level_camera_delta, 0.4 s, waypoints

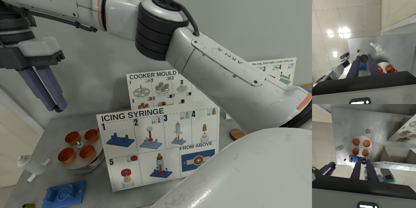R -279 246 255, 1 99 -11, 99 0 14, 19. L -454 365 107, -1 100 0, -26 0 97, 30. Base. Camera 1360, 0 69 72, 100 0 0

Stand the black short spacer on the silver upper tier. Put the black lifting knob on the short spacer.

R472642500500497500490 L500500500500500500491 B500500500
